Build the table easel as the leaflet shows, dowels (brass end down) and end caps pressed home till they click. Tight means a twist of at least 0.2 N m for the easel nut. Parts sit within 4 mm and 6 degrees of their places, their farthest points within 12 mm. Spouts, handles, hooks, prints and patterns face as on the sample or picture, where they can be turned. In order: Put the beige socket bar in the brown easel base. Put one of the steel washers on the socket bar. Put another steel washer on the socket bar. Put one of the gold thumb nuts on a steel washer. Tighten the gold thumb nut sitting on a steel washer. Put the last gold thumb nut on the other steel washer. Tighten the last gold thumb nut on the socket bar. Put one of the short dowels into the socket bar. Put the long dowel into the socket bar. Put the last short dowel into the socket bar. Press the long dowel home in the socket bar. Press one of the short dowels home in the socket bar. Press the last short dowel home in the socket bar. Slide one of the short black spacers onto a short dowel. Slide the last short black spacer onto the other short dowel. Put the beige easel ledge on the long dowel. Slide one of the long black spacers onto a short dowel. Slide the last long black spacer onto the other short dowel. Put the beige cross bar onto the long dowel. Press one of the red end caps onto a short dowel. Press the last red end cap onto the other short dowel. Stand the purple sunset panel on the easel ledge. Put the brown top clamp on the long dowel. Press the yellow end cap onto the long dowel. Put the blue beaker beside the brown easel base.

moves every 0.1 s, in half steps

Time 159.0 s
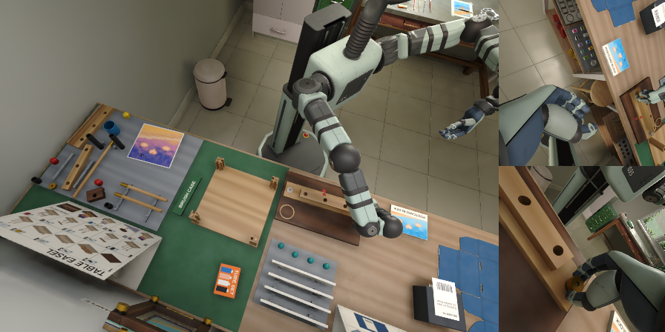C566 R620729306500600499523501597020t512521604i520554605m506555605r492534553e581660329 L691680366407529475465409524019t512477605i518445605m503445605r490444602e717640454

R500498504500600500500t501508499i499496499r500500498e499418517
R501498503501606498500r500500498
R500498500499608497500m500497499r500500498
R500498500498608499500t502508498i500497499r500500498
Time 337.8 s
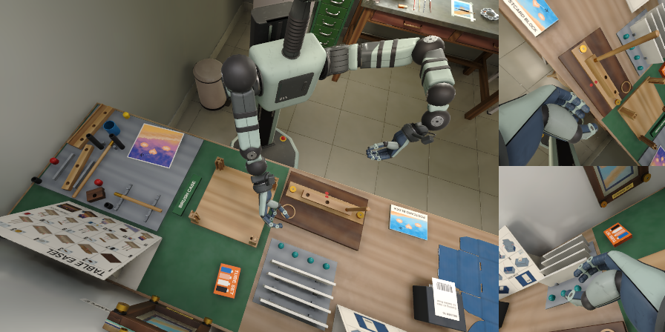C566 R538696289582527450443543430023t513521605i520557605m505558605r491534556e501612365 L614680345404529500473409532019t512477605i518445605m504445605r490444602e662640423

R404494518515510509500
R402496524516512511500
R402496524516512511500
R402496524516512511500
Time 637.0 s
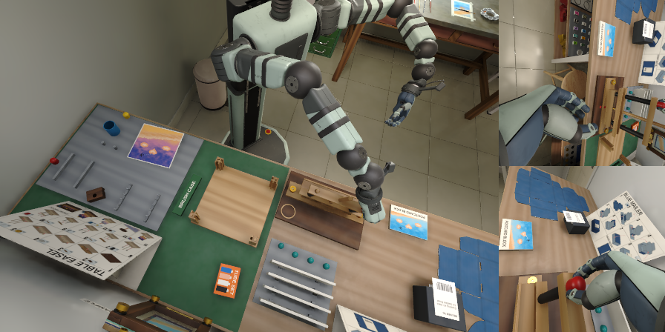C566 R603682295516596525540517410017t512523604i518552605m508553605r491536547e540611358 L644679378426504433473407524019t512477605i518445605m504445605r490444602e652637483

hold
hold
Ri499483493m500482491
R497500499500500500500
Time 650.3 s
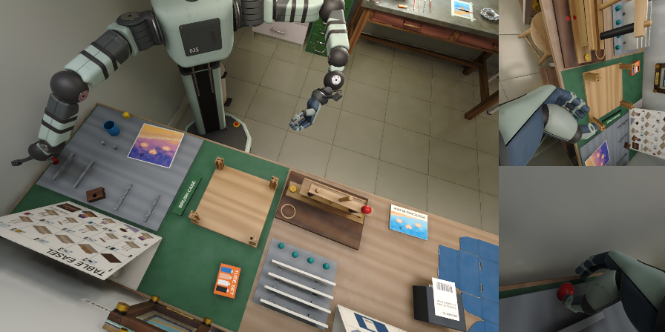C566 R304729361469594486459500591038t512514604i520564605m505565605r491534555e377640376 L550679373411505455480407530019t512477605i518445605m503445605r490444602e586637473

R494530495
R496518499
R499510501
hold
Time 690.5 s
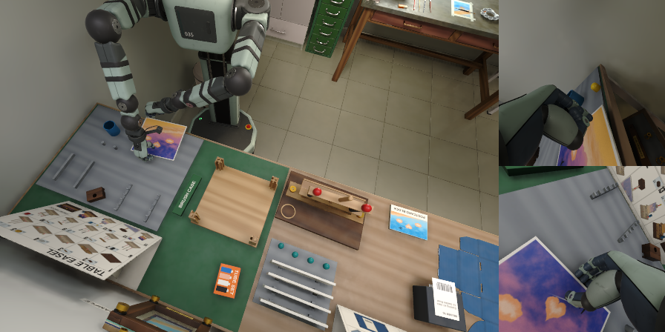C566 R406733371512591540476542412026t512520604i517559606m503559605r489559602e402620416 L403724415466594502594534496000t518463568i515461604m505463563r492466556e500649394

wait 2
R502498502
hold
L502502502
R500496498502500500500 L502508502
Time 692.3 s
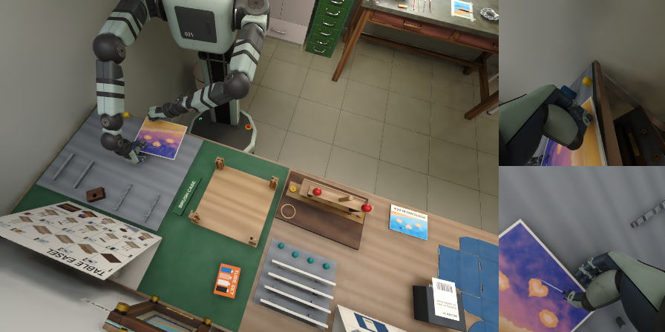C566 R397732371518567572484574435026t512520604i517559606m503558605r489559602e398637414 L403732415466594502594534496000t518463568i515461604m505463563r492466556e499655396

hold
hold
hold
L500502502i500501500
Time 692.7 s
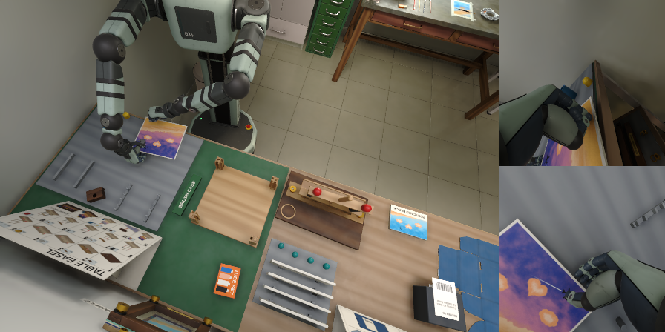C566 R397732371518567572484574435026t512520604i517559606m503558605r489559602e398637414 L403732415466594502594534496000t518463568i514459605m505463563r492466556e499655396

L500504500
L500506500
L500506500
L502508500
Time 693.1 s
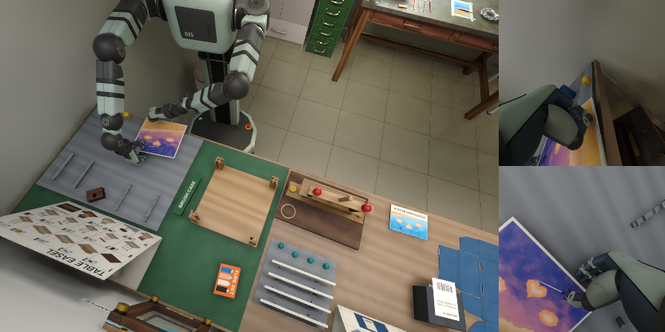C566 R397732371518567572484574435026t512520604i517559606m503558605r489559602e398637414 L403733415466594502594534496000t518463568i514460605m505463563r492466556e499656396

Rm500501500 L502508500
L500506500
hold
L502506500
hold
Li500498500
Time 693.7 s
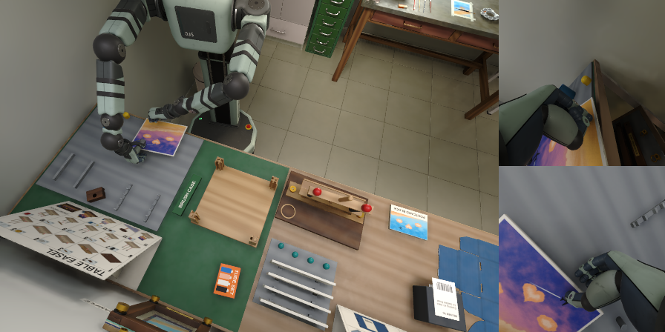C566 R398732371518567572484574435026t512520604i517559606m503559605r489559602e398637414 L403734415465594502594535496000t518463568i515461604m505463563r492466556e498657396

L502500500
hold
Li499497501
Rm500501500 Li499497501
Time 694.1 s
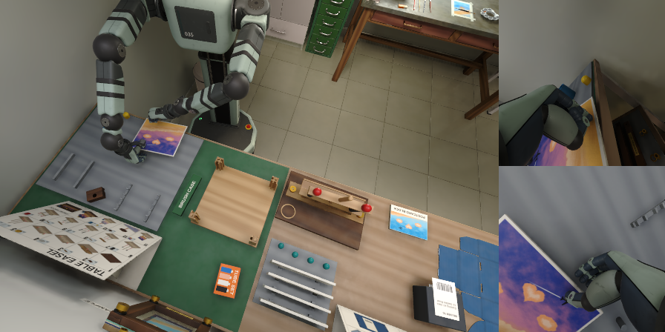C566 R397732371518567572484574435026t512520604i517559606m503558605r489559602e398637414 L403734415466594502594534496000t518463568i515461604m505463563r492466556e498656396

hold
hold
R501498506
R502498509
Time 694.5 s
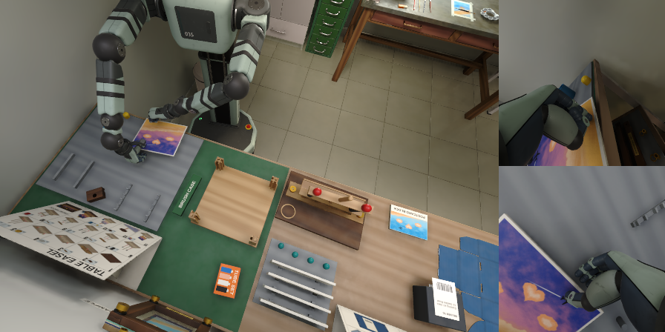C566 R398732372518567572484574435026t512520604i517559606m503559605r489559602e398637414 L403734415466594502594534496000t518463568i514459605m505463563r492466556e498656396

R503498515
R506498522
R505496524 Li500499500
R506496522
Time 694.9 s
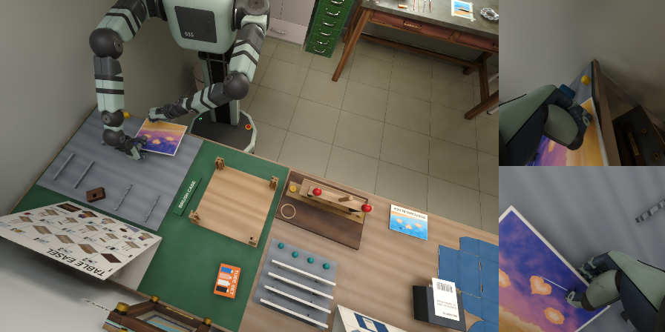C566 R398731375518567572484574435026t512520604i517559606m503559605r489559602e397633414 L403734415466594502594534496000t518463568i514459605m505463563r492466556e498656396

R505498515
R504498511
Li500501500
hold
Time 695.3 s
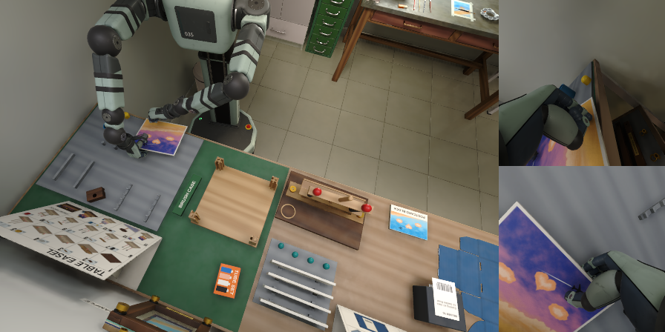C566 R399731377518567572484574435027t512520604i517559606m503559605r489559602e397631414 L403734415466594502594534496000t518463568i514459605m505463563r492466556e498656396

hold
Rt500503500i500495500m500497500r500497500
Rt500504500i500493500m500495500r500495500
Rt500504500
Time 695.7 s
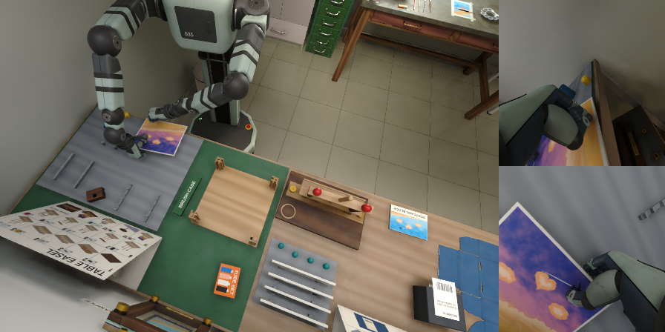C566 R399731377518567572484574435020t513523604i517554606m503556605r489555602e397631414 L403734415466594502594534496000t518463568i514460605m505463563r492466556e498656396

Rt500504500i500493499m500495500r500495500
Rt500504500i500493499m500495500r500495500
Ri500494500m500495500r500495500
Rt500504500i500495500m500495500r500495500
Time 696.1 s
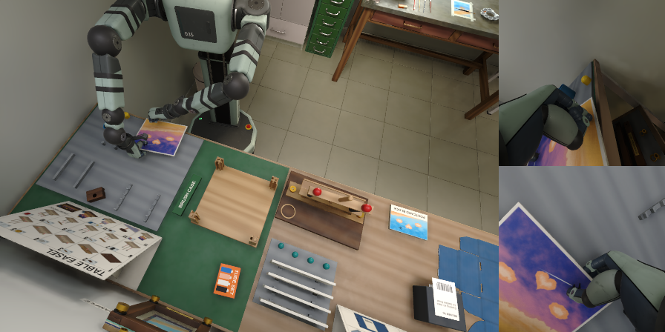C566 R399731377518567572484574435010t513526604i517547606m503550605r489550602e397631414 L403734415466594502594534496000t518463568i514460605m505463563r492466556e498656396

Rt500504500i500495500m500495500r500495500
Rt500499500i500500499m500495500r500495500
Rm500495500r500495500
R501500504t500504499i500497499m500500499r500495500
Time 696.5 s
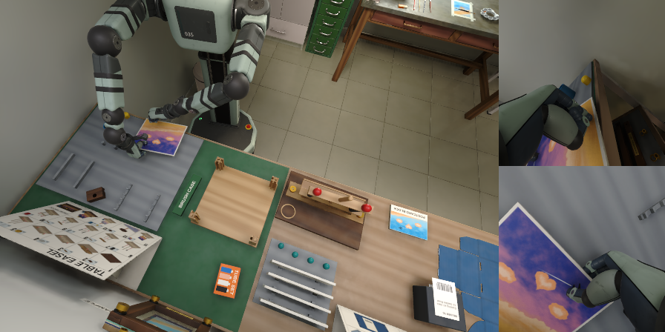C566 R399731377518567572484574435008t513525605i517547605m503544605r489544602e397631414 L403734415466594502594534496000t518463568i514460605m505463563r492466556e498656396

Rt501512497i500493499m500499499r500495500
Rt502519494i499489497m500498498r501497499
Rt502523492i499487495m500495498r501496498
Rt502523491r501496498
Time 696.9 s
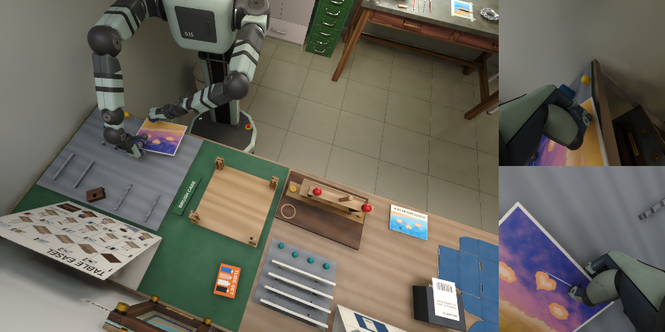C566 R399731377519566572484575436003t513527605i517543605m503542604r490542602e397631414 L403734415466594502594534496000t518463568i514460605m505463563r492466556e498656396

Rr500497498
Ri499490496
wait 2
L502494502
L502488502
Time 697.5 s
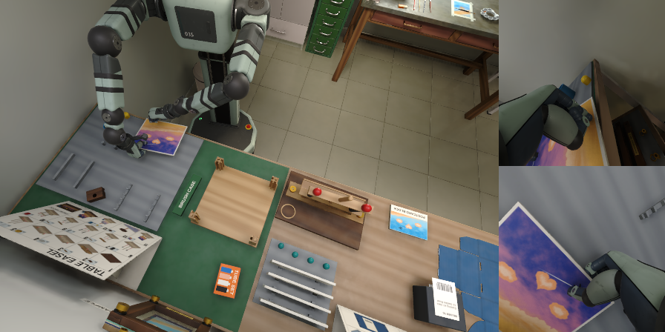C566 R399731377519566573484575436002t512528604i516543605m503542604r489542602e397631414 L403734415466594502594534496000t518463568i514460605m505463563r492466556e498656396

L502476502
L506470501
R502494502496500501500 L520468502
R503486507 L538470504
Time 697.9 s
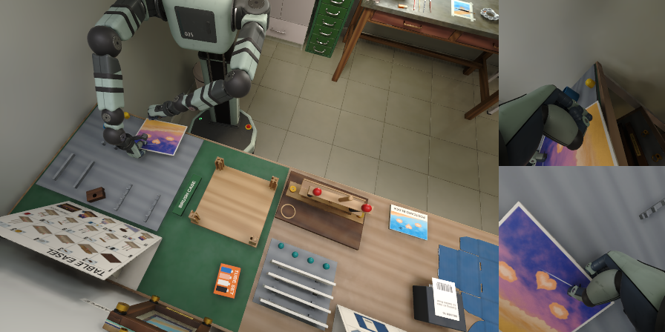C566 R399731377519566573484575436002t512528604i516543605m503542604r489542602e397631414 L405728415466594502594534496000t518463568i514460605m505463563r492466556e501652395

R504476509494498501500 L558472504
R505466513 L571474502
R505460515 L579476504e573478493
R506460520498500502500 L578478506
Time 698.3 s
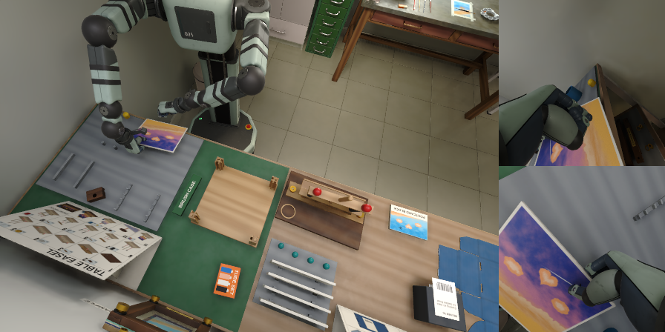C566 R399725380518567572485574434000t513530604i516542605m503543604r489542602e397623416 L418723415466594502594534496000t518463568i514460605m505463563r492466556e513646392

R506462522 L577478504
R506462522 L577478504
R505462524i500488495m501495498 L574478505
R507464526 L571480504
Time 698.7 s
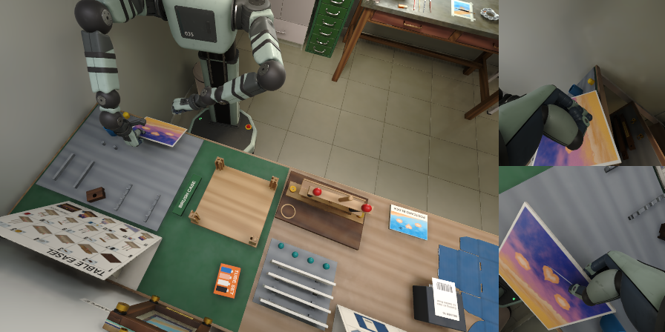C566 R401717384518568571484573434000t513531604i516543605m503542604r489541601e397613419 L435718415466594502594534496000t518463568i514460605m505463563r492466556e529640393

R506462522 L554486505
R503460517i502486494r501500500 L534490503
R500460510498500500500 L516494501
R501458506496500501500
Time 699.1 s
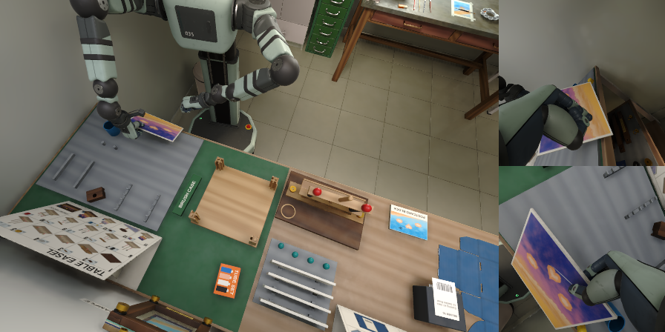C566 R401709387518569571484573433000t513531604i514543605m504541604r490540601e397605423 L443716416466594502594534496000t518463568i514460605m505463563r492466556e537638395

R501460504489500502500t500519492m500497498
R501464504483500505500
R501468504476500505500
R501470506474500507500
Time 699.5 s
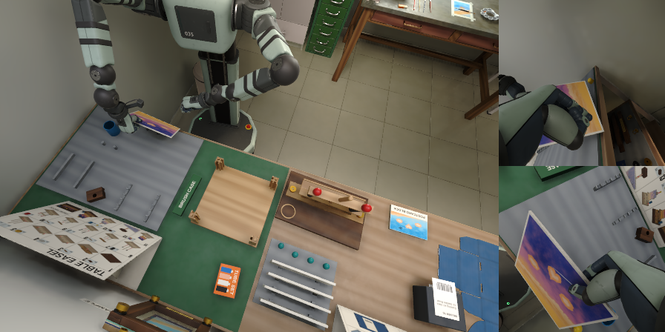C566 R401702387515577562482564425000t513531604i514543605m504541603r490540601e397597429 L443716416466594502594534495000t518463568i514460605m505463563r492466556e537638395

R501470506474500507500
R501470504474500507500 L500500502
R501472504472500506500t500519492i502485493
R501474506472500506500
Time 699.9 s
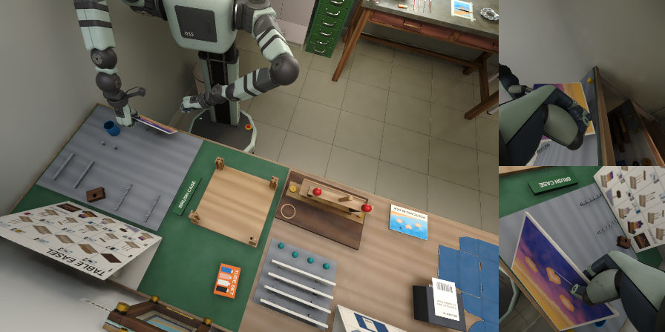C566 R401696388511588546479547414000t513531604i515542605m504541603r490540601e398588436 L443716416466594502594534495000t518463568i514460605m505463563r492466556e537638395

R501476506474500505500
R501478506474500505500i500488494
R501480506472500506500t500520492i499489495
R501482504472500506500
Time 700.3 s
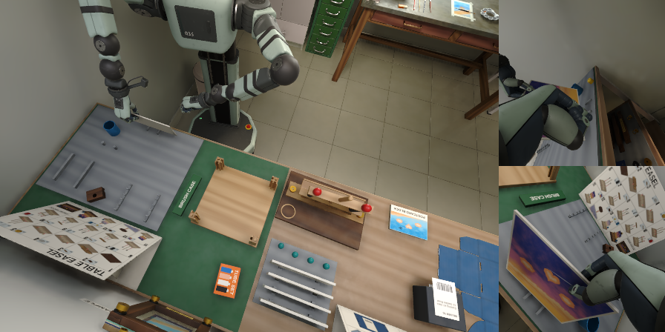C566 R401693388508595530478531408000t512530604i516542605m504542603r490541601e399582442 L443716416466594502594534495000t518463568i514460605m505463563r492466556e537638395

R503482505474500507500i501487494r500499499
R503484507474500507500
R501484506474500507500
R501486506476500505500i498490496
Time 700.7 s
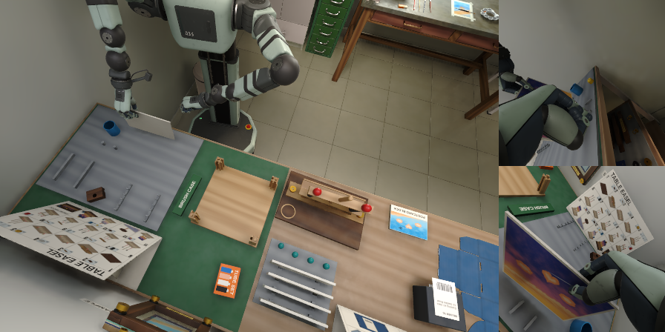C566 R402689388503599511477511403000t512530604i519541605m504542603r490542601e401579446 L443716416466594502594534495000t518463568i514460605m505463563r492466556e537638395

R501490506481500504500i497492497
R499492504487500503500
Ri499489495
Ri499487493
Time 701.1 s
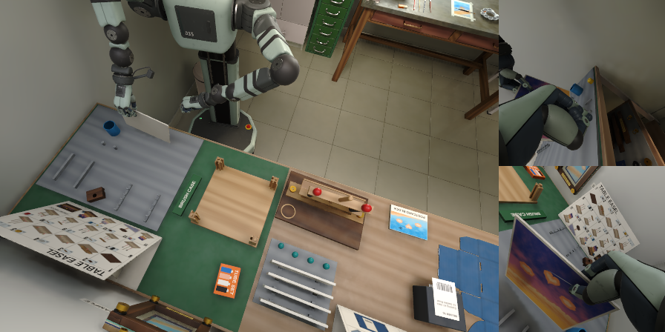C566 R401687388500600498476498403000t512531604i518543606m504542604r490542601e403578448 L443716416466594502594534495000t518463568i514460605m505463563r492466556e537638395

hold
Ri496492496
Rt502521492i495496499r500496498
hold
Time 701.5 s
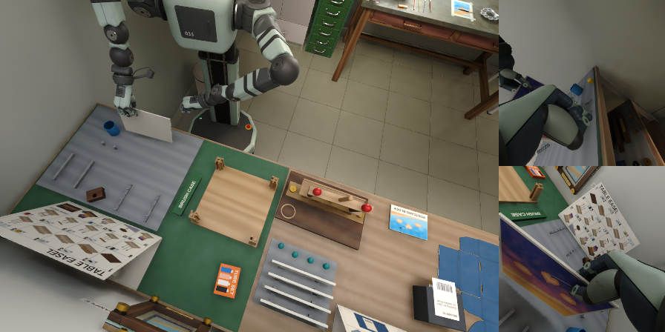C566 R401688388500600498476498403000t511530604i519542605m504542604r490542601e403578448 L443716416466594502594534495000t518463568i514460605m505463563r492466556e537638395

Ri497489495
R500500502t501518493i498484493r501499500
hold
hold
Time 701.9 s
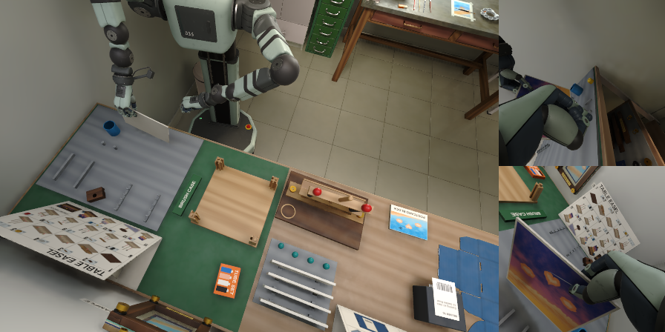C566 R401688388500600498476498403000t512531604i518542606m504542604r490541601e403578447 L443716416466594502594534495000t518463568i514460605m505463563r492466556e537638395

Rt502519492i498488494r500498499
Ri497490495
R501490506t504528486i496486493m500494497r500496498
R502476511t504530484i497483491m500493496r501495498
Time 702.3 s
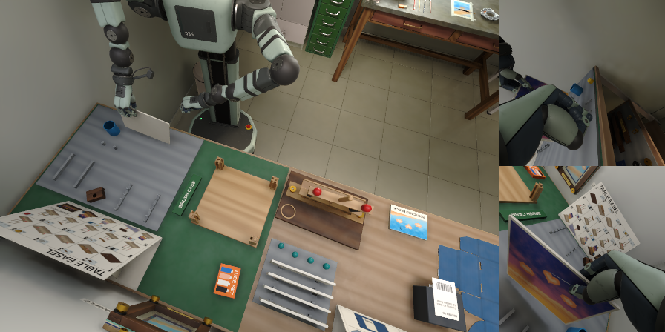C566 R401687388500600499476498403000t512531604i518542605m504542604r490541601e403578448 L443716416466594502594534495000t518463568i514460605m505463563r492466556e537638395

R505450517t504531484i497480490m501492496r501496498
R507422526t504530484i497479489
R506410530
R506420528m499491496e442484584
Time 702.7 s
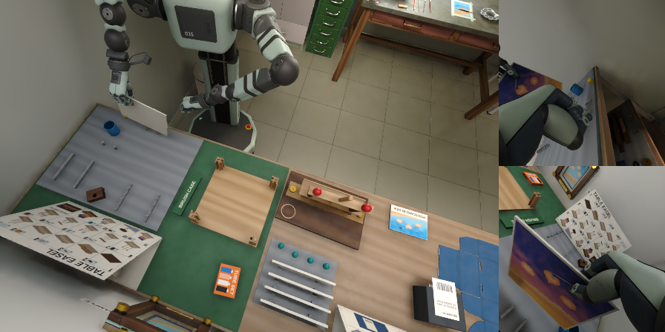C566 R402673393500600498476498403000t513531604i518542606m506542604r490540601e404571463 L443716416466594502594534495000t518463568i514460605m505463563r492466556e537638395

R505428524m498491495r500498499e369514563
R501424523e347538548
R499412524500500500500e374544537
R503416527e417538528
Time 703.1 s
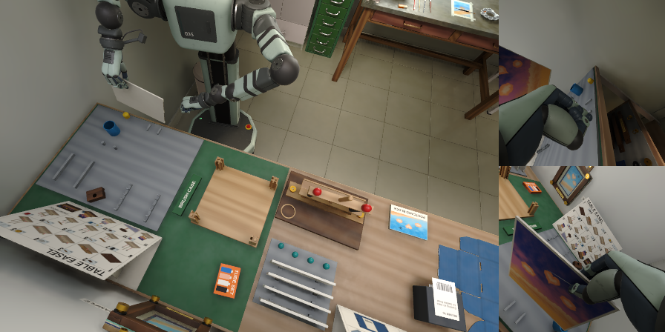C566 R403657397500600498476498403000t513531604i518542605m505541604r490540601e377576475 L443716416466594502594534496000t518463568i514460605m505463563r492466556e537638395

R505434524e454524517
R507460514e480512506
hold
hold
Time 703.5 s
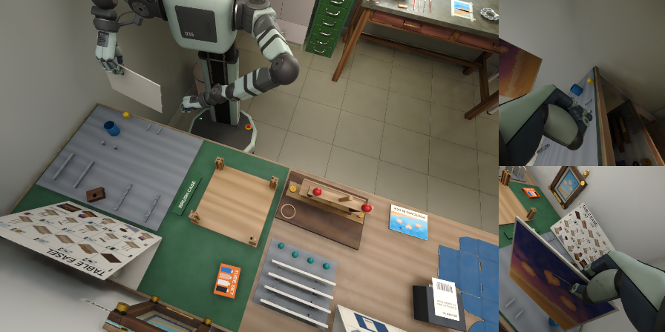C566 R404647401500600498477498403000t513531604i518542605m505541604r490540601e371580478 L443716416466594502594534495000t518463568i514460605m505463563r492466556e537638395

hold
hold
B501502502
R501498504 B505507506
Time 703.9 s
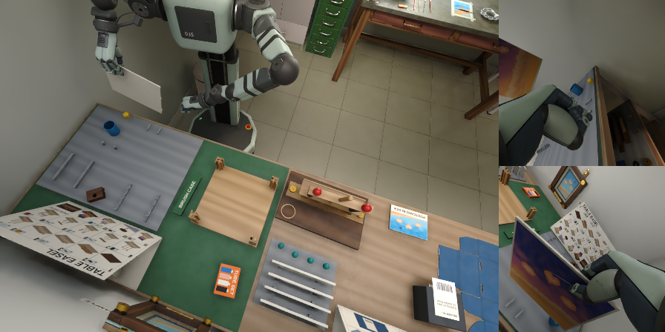C566 R404648400500600498477498403000t513531604i518542605m505541604r490540601e371580477 L443716416466594502594534496000t518463568i514460605m505463563r492466556e537638395

B511515513
B517523521
B522531529
B526538535
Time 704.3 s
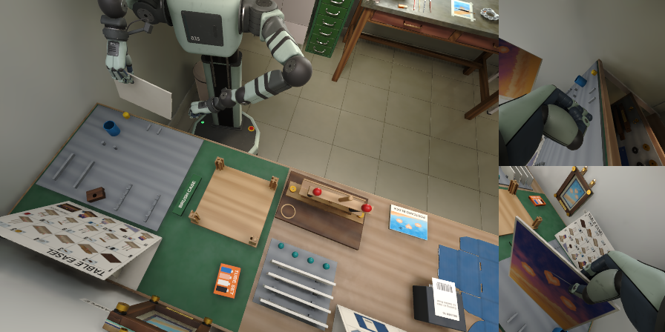C566 R417648389500600498482498402000t513531604i518542605m505541604r490540601e380579464 L455716407466594500594534501000t518463568i514460605m505463563r492466556e550638392

B530544540
B533549544
B535553548
B537557551
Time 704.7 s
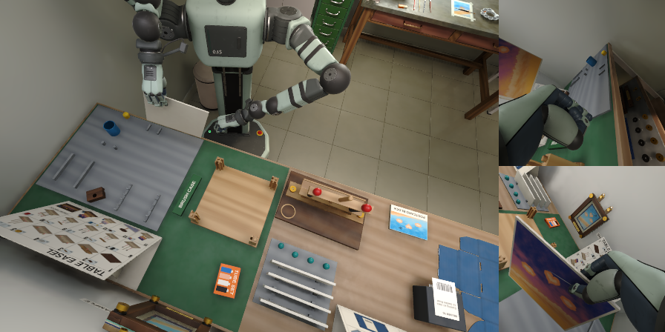C566 R444648370500600498493498400000t513531604i518542605m505541604r490540601e402580437 L479716391466594496593534511000t518463568i514460605m505463563r492466556e580638386

B539559553
B539559553
B539558552
B538557551
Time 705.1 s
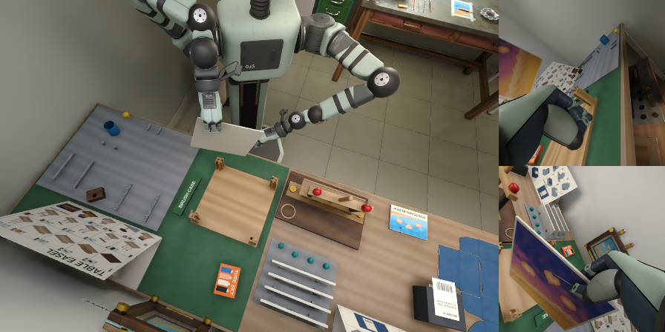C566 R491648345500600499510499401000t513531604i518542605m505541604r490540601e433580407 L522716372467594491590534527000t518463568i514460605m505463563r492466556e617638385

B536554549
B533550546
B530545541
B526538535
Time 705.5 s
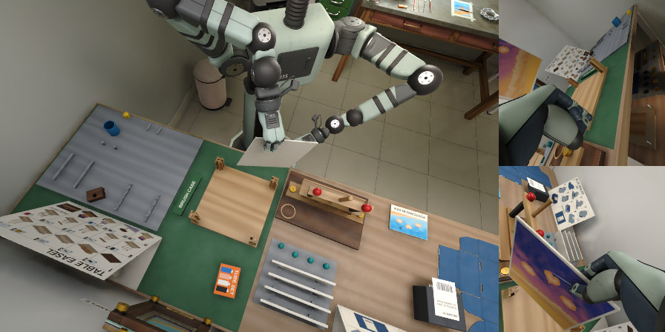C566 R526648333500600499522499403000t513531604i518542605m505541604r490540601e464580386 L554716364468594487586534538000t518463568i514460605m505463563r492466556e649638389

Rt505530484i497478488 B522532529
B517524522
B512517515
B506508508
